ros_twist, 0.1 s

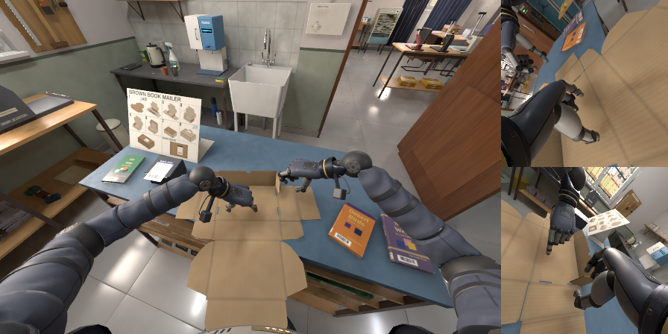R 501 -139 113, 13 23 -96, 39 88 27, 25, tips 16 14 118, 18 64 108, 6 43 74, -10 40 66, -21 39 59. L 449 30 32, 14 -1 -99, 1 100 -1, 57, tips 15 2 124, 15 -96 125, 6 -44 74, -9 -41 66, -21 -39 59. Base. Head 0 46. Camera 131 0 590, 70 0 -72, 0 -100 0

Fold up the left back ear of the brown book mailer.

right_twist: {linear: {x: -0.105, y: -0.092, z: -0.026}, angular: {x: -0.12, y: 0.06, z: 0.77}}
right_gripper: {position: 0.019}
right_thumb: {thumb_x: -0.005, thumb_y: 0.017, thumb_z: 0.001}
right_index: {index_x: 0.000, index_y: 0.000, index_z: 0.000}
right_middle: {middle_x: 0.000, middle_y: 0.000, middle_z: 0.000}
right_ring: {ring_x: 0.000, ring_y: 0.000, ring_z: 0.000}
right_little: {little_x: 0.000, little_y: 0.000, little_z: 0.000}
left_twist: {linear: {x: 0.003, y: 0.052, z: -0.023}, angular: {x: 0.00, y: 0.00, z: 0.00}}
left_gripper: {position: 0.057}
left_thumb: {thumb_x: 0.000, thumb_y: 0.000, thumb_z: 0.000}
left_index: {index_x: 0.000, index_y: 0.000, index_z: 0.000}
left_middle: {middle_x: 0.000, middle_y: 0.000, middle_z: 0.000}
left_ring: {ring_x: 0.000, ring_y: 0.000, ring_z: 0.000}
left_little: {little_x: 0.000, little_y: 0.000, little_z: 0.000}
cmd_vel: {linear: {x: 0.000, y: 0.000}, angular: {z: 0.00}}
head: {pan: 0.00, tilt: 0.00}
